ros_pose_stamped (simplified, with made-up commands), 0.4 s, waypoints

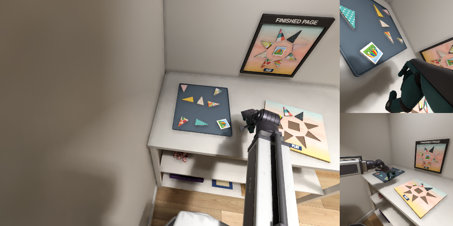R 643 87 48, 13 -24 -96, 82 58 -3, 22, tips 17 19 106, 16 77 105, 6 36 87, -9 31 78, -18 32 70. Base. Camera 20 207 770, 55 29 -78, 48 -88 0
pose: {position: {x: 0.6435, y: 0.0867, z: 0.0483}, orientation: {x: 0.455, y: 0.880, z: -0.076, w: 0.116}}
gripper: {position: 0.0220}
thumb: {thumb_x: 0.0168, thumb_y: 0.0194, thumb_z: 0.1056}
index: {index_x: 0.0164, index_y: 0.0769, index_z: 0.1050}
middle: {middle_x: 0.0063, middle_y: 0.0359, middle_z: 0.0867}
ring: {ring_x: -0.0087, ring_y: 0.0315, ring_z: 0.0781}
little: {little_x: -0.0182, little_y: 0.0318, little_z: 0.0701}
base: {forward: 0.0000, left: 0.0000, turn_left: 0.000}

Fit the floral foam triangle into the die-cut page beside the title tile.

pose: {position: {x: 0.6108, y: 0.2348, z: 0.0472}, orientation: {x: 0.309, y: 0.941, z: -0.047, w: 0.127}}
gripper: {position: 0.0217}
thumb: {thumb_x: 0.0168, thumb_y: 0.0196, thumb_z: 0.1055}
index: {index_x: 0.0163, index_y: 0.0762, index_z: 0.1049}
middle: {middle_x: 0.0063, middle_y: 0.0360, middle_z: 0.0869}
ring: {ring_x: -0.0087, ring_y: 0.0313, ring_z: 0.0776}
little: {little_x: -0.0178, little_y: 0.0318, little_z: 0.0699}
base: {forward: -0.0001, left: 0.0000, turn_left: 0.000}
